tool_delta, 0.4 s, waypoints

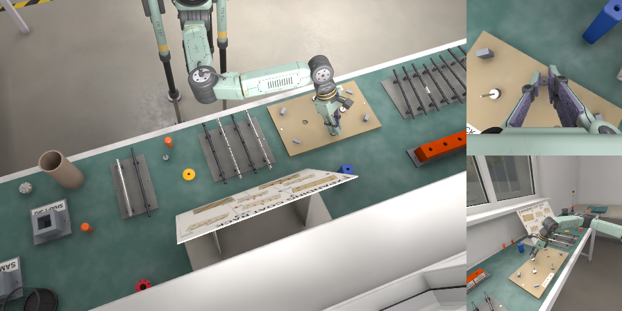R 380 1038 580, 40 85 -34, -65 0 -76, 14. Base. Camera 1094, 2 91 41, 100 -2 0

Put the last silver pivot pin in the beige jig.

R510533430493499512506 B500500500
